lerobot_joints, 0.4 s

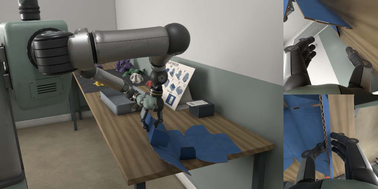R joints 94 16 -112 92 -67 16 10, 474 -35 947, -20 9 -98, -89 40 22, 5, tips 0 -15 145, 23 8 147, 0 8 147, -23 8 147. L joints 58 27 -90 20 -14 81 4, 683 223 919, 22 -96 -18, 61 28 -74, 85, tips 0 52 145, 23 -50 147, 0 -51 147, -23 -50 147. Torso joints 824. Base. Camera -84 -971 1425, 47 83 -29, 86 -50 -5
{"right_j1.pos": 94.0, "right_j2.pos": 16.1, "right_j3.pos": -111.5, "right_j4.pos": 92.1, "right_j5.pos": -67.1, "right_j6.pos": 15.5, "right_j7.pos": 10.3, "right_grip.pos": 4, "right_thumb_x.pos": 0.0, "right_thumb_y.pos": -14.7, "right_thumb_z.pos": 145.2, "right_index_x.pos": 23.0, "right_index_y.pos": 8.2, "right_index_z.pos": 146.8, "right_middle_x.pos": 0.0, "right_middle_y.pos": 8.4, "right_middle_z.pos": 146.9, "right_ring_x.pos": -23.0, "right_ring_y.pos": 8.3, "right_ring_z.pos": 146.7, "left_j1.pos": 57.8, "left_j2.pos": 27.4, "left_j3.pos": -90.2, "left_j4.pos": 19.8, "left_j5.pos": -13.9, "left_j6.pos": 80.9, "left_j7.pos": 3.7, "left_grip.pos": 68, "left_thumb_x.pos": 0.0, "left_thumb_y.pos": 52.2, "left_thumb_z.pos": 145.2, "left_index_x.pos": 23.0, "left_index_y.pos": -50.3, "left_index_z.pos": 146.7, "left_middle_x.pos": 0.0, "left_middle_y.pos": -50.9, "left_middle_z.pos": 147.0, "left_ring_x.pos": -23.0, "left_ring_y.pos": -50.5, "left_ring_z.pos": 146.8, "t1.pos": 823.9, "forward.pos": 0.0, "left.pos": 0.0, "turn_left.pos": 0.0}

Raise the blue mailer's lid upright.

{"right_j1.pos": 94.0, "right_j2.pos": 11.5, "right_j3.pos": -114.8, "right_j4.pos": 100.3, "right_j5.pos": -65.4, "right_j6.pos": 0.5, "right_j7.pos": 16.9, "right_grip.pos": 0, "right_thumb_x.pos": 0.0, "right_thumb_y.pos": -0.3, "right_thumb_z.pos": 139.3, "right_index_x.pos": 23.0, "right_index_y.pos": -0.2, "right_index_z.pos": 143.7, "right_middle_x.pos": 0.0, "right_middle_y.pos": -0.3, "right_middle_z.pos": 144.0, "right_ring_x.pos": -23.0, "right_ring_y.pos": 0.4, "right_ring_z.pos": 143.8, "left_j1.pos": 57.7, "left_j2.pos": 26.8, "left_j3.pos": -90.3, "left_j4.pos": 18.8, "left_j5.pos": -13.3, "left_j6.pos": 81.4, "left_j7.pos": 4.1, "left_grip.pos": 68, "left_thumb_x.pos": 0.0, "left_thumb_y.pos": 52.6, "left_thumb_z.pos": 145.3, "left_index_x.pos": 23.0, "left_index_y.pos": -50.6, "left_index_z.pos": 146.7, "left_middle_x.pos": 0.0, "left_middle_y.pos": -51.3, "left_middle_z.pos": 147.0, "left_ring_x.pos": -23.0, "left_ring_y.pos": -50.0, "left_ring_z.pos": 146.8, "t1.pos": 824.8, "forward.pos": 0.0, "left.pos": 0.0, "turn_left.pos": 0.0}
